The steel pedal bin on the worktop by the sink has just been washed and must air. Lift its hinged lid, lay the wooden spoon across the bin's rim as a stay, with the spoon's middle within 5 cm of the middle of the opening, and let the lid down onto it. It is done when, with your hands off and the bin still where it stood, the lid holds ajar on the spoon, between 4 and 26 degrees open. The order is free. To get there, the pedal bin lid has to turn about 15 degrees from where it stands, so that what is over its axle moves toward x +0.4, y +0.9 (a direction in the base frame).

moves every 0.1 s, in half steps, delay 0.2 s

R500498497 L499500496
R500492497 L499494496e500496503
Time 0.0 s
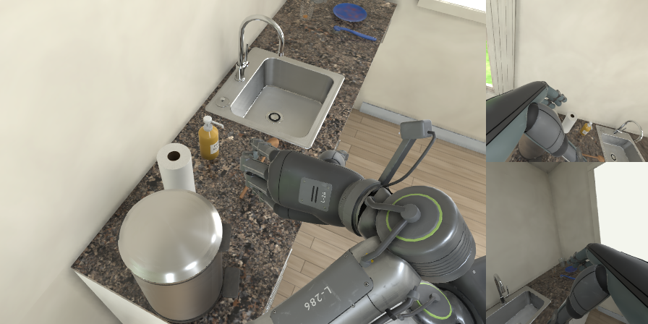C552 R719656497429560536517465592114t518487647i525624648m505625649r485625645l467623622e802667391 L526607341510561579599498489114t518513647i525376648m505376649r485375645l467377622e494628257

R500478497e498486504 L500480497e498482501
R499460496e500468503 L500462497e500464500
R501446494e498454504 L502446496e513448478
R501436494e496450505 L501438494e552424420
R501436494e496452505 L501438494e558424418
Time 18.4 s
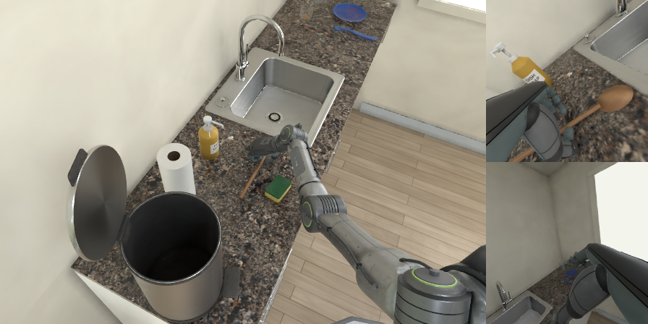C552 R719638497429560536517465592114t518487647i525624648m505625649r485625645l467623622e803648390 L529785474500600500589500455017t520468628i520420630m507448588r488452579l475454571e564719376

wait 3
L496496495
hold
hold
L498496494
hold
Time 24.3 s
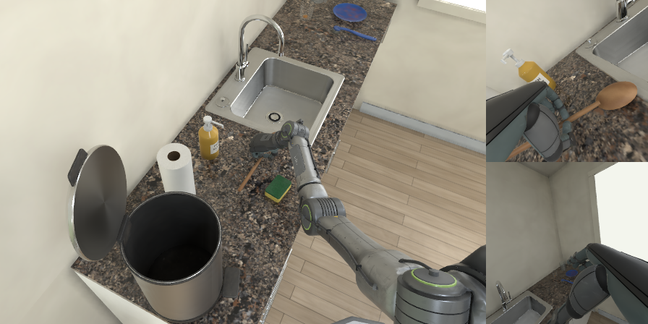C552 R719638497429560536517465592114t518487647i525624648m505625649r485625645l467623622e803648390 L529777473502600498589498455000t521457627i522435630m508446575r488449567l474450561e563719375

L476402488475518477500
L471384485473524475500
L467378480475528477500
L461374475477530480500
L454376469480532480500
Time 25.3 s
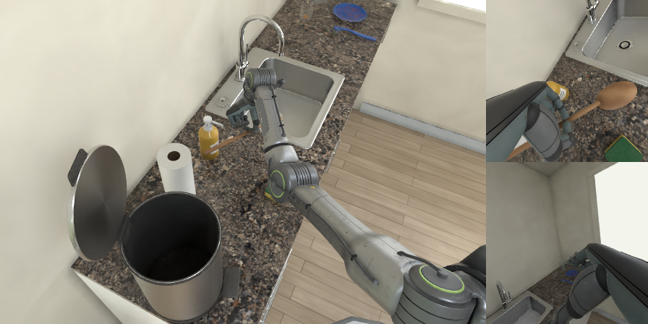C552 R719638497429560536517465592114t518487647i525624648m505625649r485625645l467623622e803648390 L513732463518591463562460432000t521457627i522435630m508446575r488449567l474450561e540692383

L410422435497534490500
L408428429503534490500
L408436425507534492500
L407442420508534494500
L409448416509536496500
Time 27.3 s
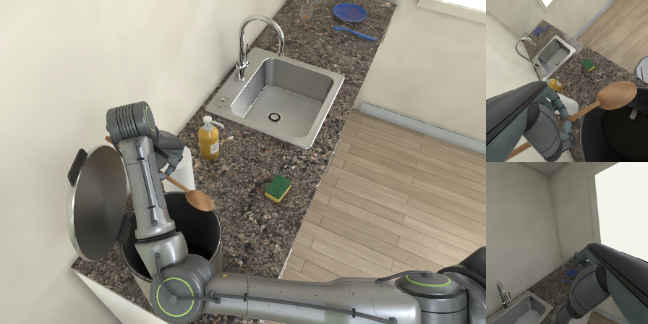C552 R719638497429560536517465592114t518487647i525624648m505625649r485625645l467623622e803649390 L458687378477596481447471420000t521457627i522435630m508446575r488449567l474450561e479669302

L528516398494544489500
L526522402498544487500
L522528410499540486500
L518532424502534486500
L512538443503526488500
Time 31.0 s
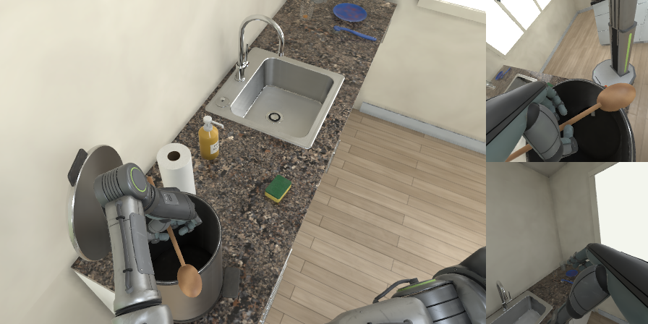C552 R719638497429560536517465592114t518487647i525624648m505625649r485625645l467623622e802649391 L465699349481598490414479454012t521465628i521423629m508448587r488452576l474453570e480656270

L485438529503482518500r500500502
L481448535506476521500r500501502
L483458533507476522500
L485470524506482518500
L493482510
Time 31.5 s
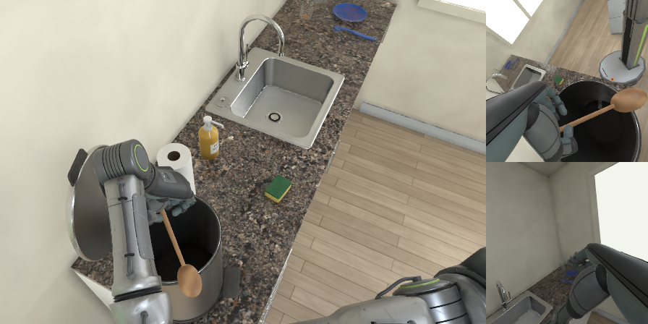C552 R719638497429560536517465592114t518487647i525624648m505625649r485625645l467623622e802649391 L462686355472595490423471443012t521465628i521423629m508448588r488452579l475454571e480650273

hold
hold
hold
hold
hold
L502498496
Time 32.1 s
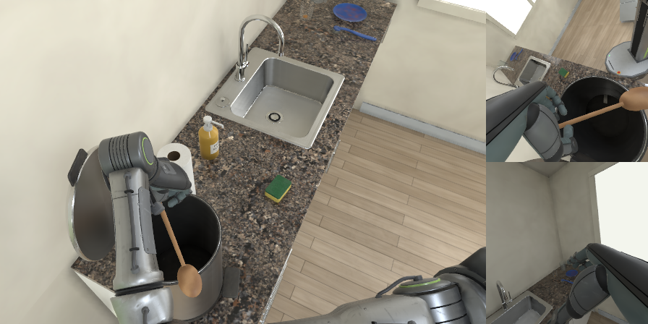C552 R719638497429560536517465592114t518487647i525624648m505625649r485625645l467623622e802649391 L460683358467594490428468438012t521465628i521423629m508448588r488453579l475454571e479649274

hold
L502498493
hold
hold
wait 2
Lt500502503i499497505m500500503
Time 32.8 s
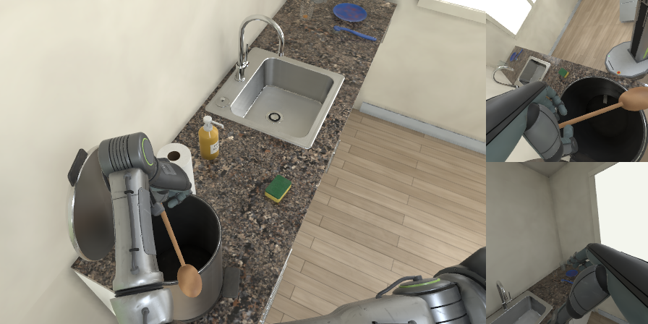C552 R719638497429560536517465592114t518487647i525624648m505625649r485625645l467623622e802649391 L460683357467594490428468438012t521465628i521423629m508448588r488453579l475454571e480648274

Lt500512513i498485515m499498519r500501510l501501504
Lt501526520i498469519m497476547r498491541l502503523
Lt501537515i504465512m496449552r495456561l497480551
Lt499533505i503474503m497439536r495428549l491438549
Lt497520499i505487499m500455512r499444522l490431525
Lt497508498i503495499m501475501r502466501l494450498
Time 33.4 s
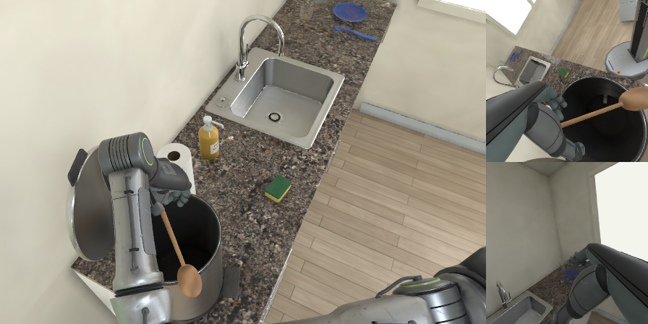C552 R719638497429560536517465592114t518487647i525624648m505625649r485625645l467623622e802649391 L460683357467594490428468438084t521500649i521385650m504411645r485426637l474445615e480648274

Lt498503499r501486498l499479493
Ll501491495
L500498497t500495501i500501500m500500499r500499499l501500500
L498490504500494507500t500491501i500504501m500505500r500505500l500505502
L492480513501486512500t500489501i500507501m500508500r500508500l500506503
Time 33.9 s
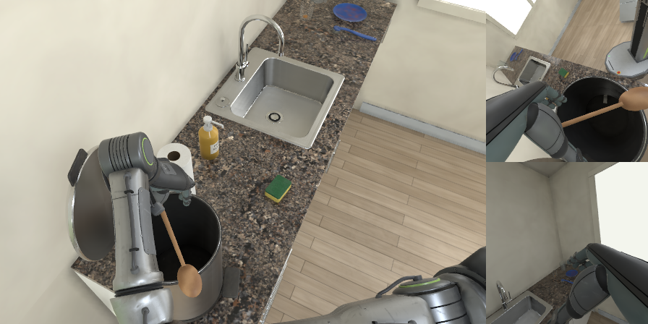C552 R719638497429560536517465592114t518487647i525624648m505625649r485625645l467623622e802649391 L460683357467594490428468438114t518511647i525377649m504375649r485376645l467380624e480648274

L487466522505480519500t499490500i500509500m500510500r500510500l500507503
L482458529508474524500t499490500i500510500m500510500r500510500
L480450530511472527500t500490500i500510500m500510500r500510500l500506502
L479448531512470529500t500489500i500510500m500510500r500510500l500507502
L479446529513470530500t500489500i500510500m500510500r500510500l500509502
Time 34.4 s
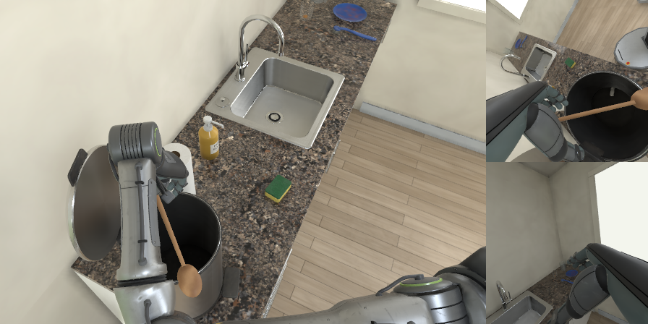C552 R719638497429560536517465592114t518487647i525624648m505625649r485625645l467623622e802649391 L457677362457589488442462428089t518496648i525390649m504389649r485389645l467389628e479649277

L479446526516468531500t500491500i501510500m500511500r500510500l500508501
L481448525516470531500t500498500i501509500m500510500r500505500
L481448522517470530500t500498500i500504500m500505500r500505500l500504500
L483450520517470530500t500500499m501500500r500504500l500504500
L483450518517470530500t501489498i500506499m500502499
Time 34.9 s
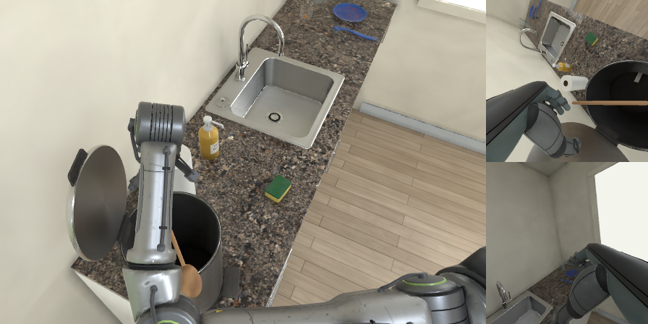C552 R719638497429560536517465592114t518487647i525624648m505625649r485625645l467623622e802649391 L451665369441579484471461413060t518483648i525406650m504405649r485403645l467401630e478649282

L484452515517472530500t500499500i500501500m500502500l501500500
L483452510517472530500t500496500i500503500m500502500l501500500
L482454506520472530500t500504501i500498500
L482456503520470530500l500501500
L482458499519470528500
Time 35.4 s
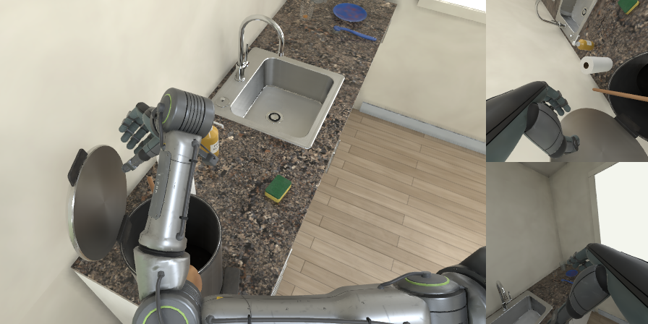C552 R719638497429560536517465592114t518487647i525624648m505625649r485625645l467623622e802649391 L446653373429567479501471404052t518478648i525409649m505407649r485407645l468404630e478652289

L482462496519470528500t500501500
L481464492519470528500
L480466487517470530500
L478468481517470530500
L479470479517470530500
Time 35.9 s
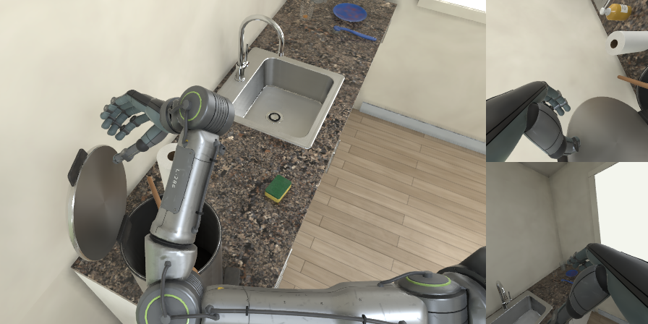C552 R719638497429560536517465592114t518487647i525624648m505625649r485625645l467623622e803649391 L441643373421555471528490405056t518481648i525407649m505407649r485407645l467404630e478657296

L476472475518470527500
L477474473518468527500
L475476471518468527500
L475478471518468527500
L475478471515470526500
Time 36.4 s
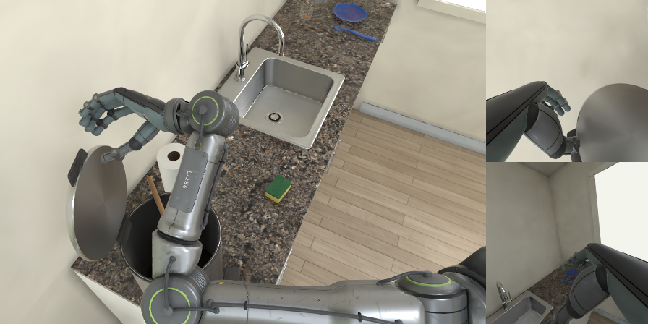C552 R719638497429560536517465592114t518487647i525624648m505625649r485625645l467623622e803649391 L436636368420543458551512415056t518481648i525407649m505407649r485407645l467404630e478662300

L477482470515472524500
L482500466512478519500
L488522461507486512500
L496538458
L500542457
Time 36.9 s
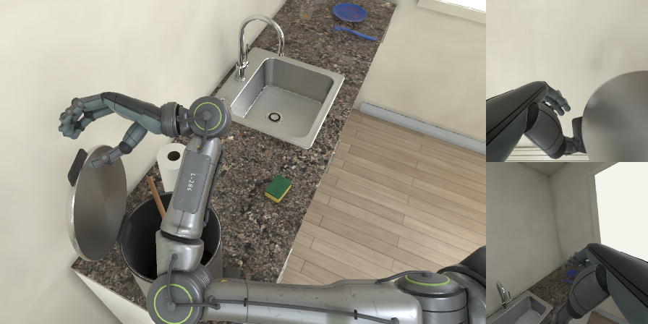C552 R719638497429560536517465592114t518487647i525624648m505625649r485625645l467623622e803649391 L430633361423536447564532430056t518481648i525407649m505407649r485407645l467404630e479669303

L501530469
L502516483
hold
hold
hold
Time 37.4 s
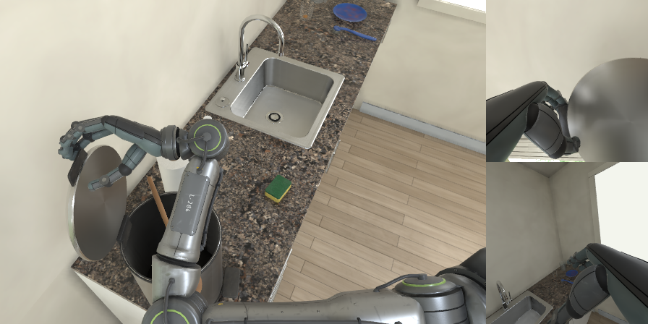C552 R719637496429560536517465592114t518487647i525624648m505625649r485625645l467623622e803649391 L430640355424534445564533431056t518481648i525407649m505407649r485407645l467404630e479668292

L516498495502502509500
L533500490503504518500
L550502490505506526500
L561506491506508531500
L571512491507510535500
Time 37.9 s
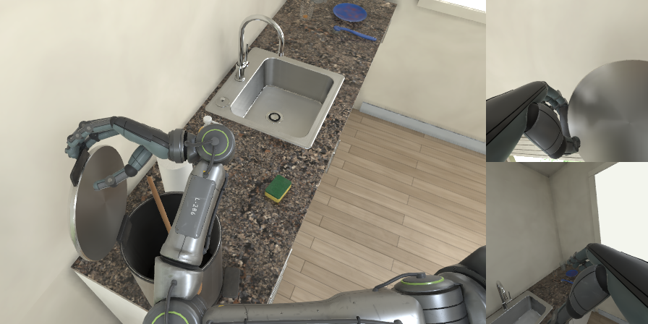C552 R719638497429560536517465592114t518487647i525624648m505625649r485625645l467623622e803649391 L434640355421530447561538430056t518481648i525407649m505407649r485407645l467404630e479669290

L576518490507512540500i500501500
L576522490509514541500
L574526489509516541500
L573532487510514540500
L573536487515512539500
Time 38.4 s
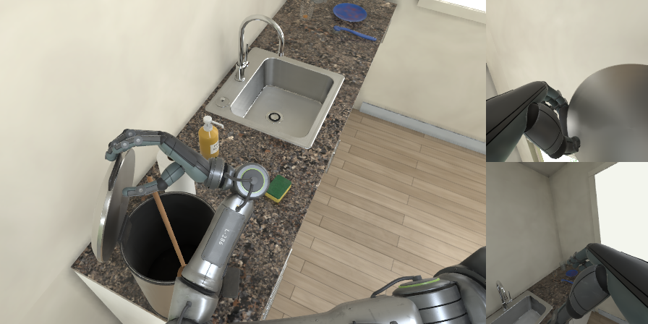C552 R719638497429560536517465592114t518487647i525624648m505625649r485625645l467623622e802649391 L449643354410508457539558429056t518481648i525407649m505407649r485407645l467404630e482682284

L570538490518504534500
L565536493522494526500
L562536496525488519500
L560536500530484513500
L560538500532482509500
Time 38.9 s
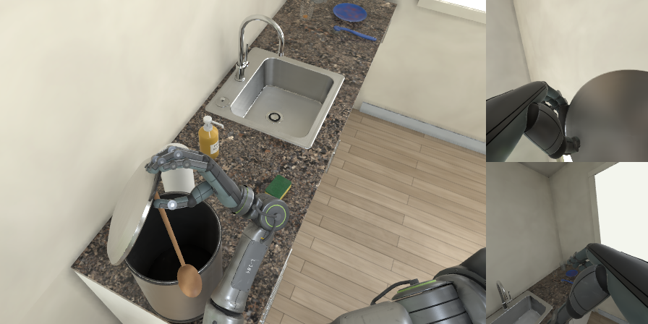C552 R719637496429560536517465592114t518487647i525624648m505625649r485625645l467623622e802649391 L465650352409490461519575437056t518481648i525408649m505407649r485407645l467404630e495712283

L562544498537482502500
L568552496540484500500
L574566494542488499500
L574576494538492501500
L565576496532492503500
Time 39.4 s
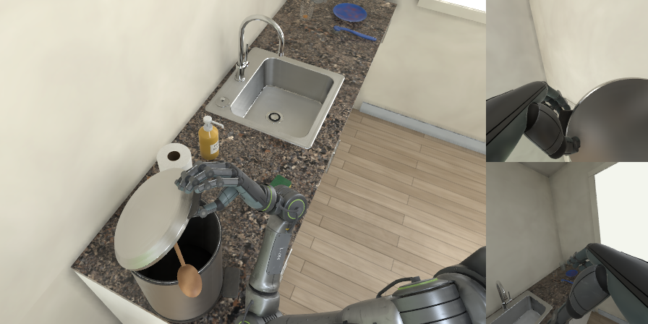C552 R719638497429560536517465592114t518487647i525624648m505625649r485625645l467623622e802649391 L480661351414500448522590463056t518481648i525408649m505407649r485407645l467404630e521739304

L552570496526492505500
L538560497519492505500
L526552498514492505500
L519542498511494502500
L516534498510496500500t500499500
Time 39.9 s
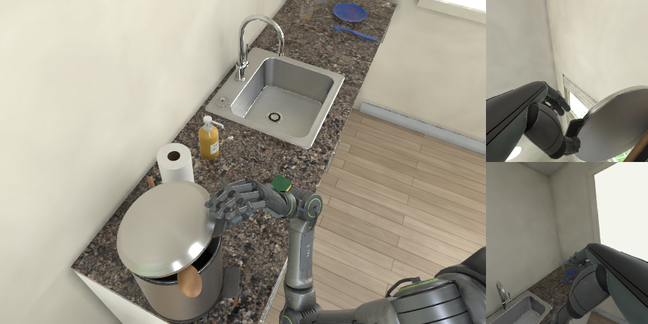C552 R720638497429560536517465592114t518487647i525624648m505625649r485625645l467623622e802649391 L493677350417509445521597485057t518482648i525408649m505407649r485407645l467404630e550753311

L513530498508496501500
L512526496507496500500
hold
L502508496
hold
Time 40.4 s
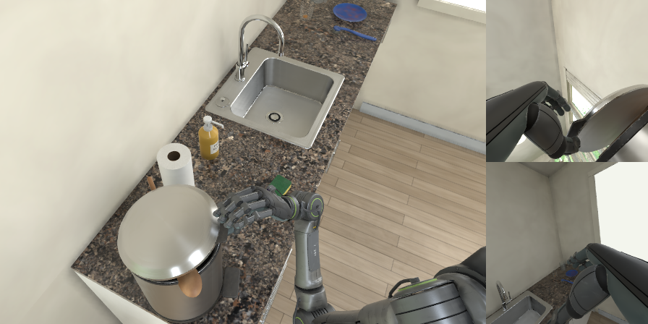C552 R719638497429560536517465592114t518487647i525624648m505625649r485625645l467623622e802649391 L497684350419512443520598493056t518481648i525408649m505407649r485407645l467404630e559756311

L498500497
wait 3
L498500497
L495500496
hold
hold
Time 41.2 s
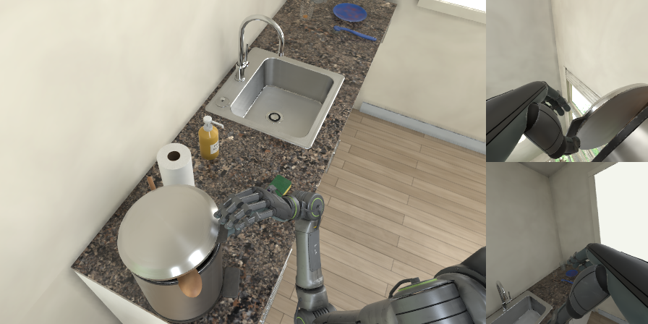C552 R719638497429560536517465592114t518487647i525624648m505625649r485625645l467623622e802649391 L497685350419513442521598493056t518481648i525408649m505407649r485407645l467404630e560756312

hold
hold
L513496498505496496500t500504500i500496500m500496500r500497500l500496500
L529494498507492492500t500507500i500493500m500493500r500493500l500493500
L548492501510488487500t500510500i500490500m500490500r500490500l500492500
L561492501512484483500t500511500i500490500m500490500r500489500l500492499
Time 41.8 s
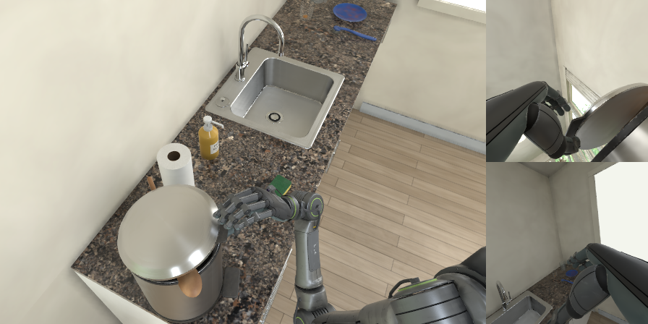C552 R719638497429560536517465592114t518487647i525624648m505625649r485625645l467623622e802649391 L498685350420515442522597495060t518483648i525405649m505405649r485405645l467402630e562756314

L568490501514482479500t500511500i500490500m500490500r500490500l500492498
L566490500513482480500t500511500i500490500m500490500r500490500l500491497
L556492498512484483500t500511500i500489500m500489500r500490500l500491496
L543494497510488487500t500510500m500489500r500489500l500491496
L525496496506492491500t500510499i500490499m500489500r500490500l500492496
